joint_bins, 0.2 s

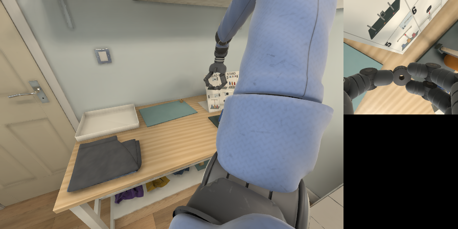R joints -9 147 -55 95 -15 50 -76, 402 -934 985, 1 0 -100, -100 -5 -1, 19, tips 0 -22 157, 15 19 160, -15 19 160. Torso joints 489. Base. Head -52 33. Camera 110 -77 1324, 52 -65 -55, -78 -62 0

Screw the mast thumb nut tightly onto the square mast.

141 128 122 127 112 133 56 7 128 128 128 128 128 128 128 128 128 128 128 128 128 128 128
